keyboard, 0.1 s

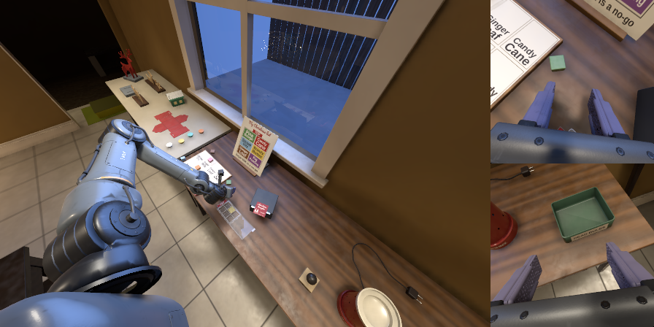R 387 702 -311, 61 71 35, 50 0 -86, 94. L -89 768 458, 20 78 59, 96 -3 -29, 49. Base. Head 59 51. Camera 839, 0 77 64, 100 0 0

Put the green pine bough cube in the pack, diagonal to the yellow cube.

L> a2 f2 w14 k1 q4 j1
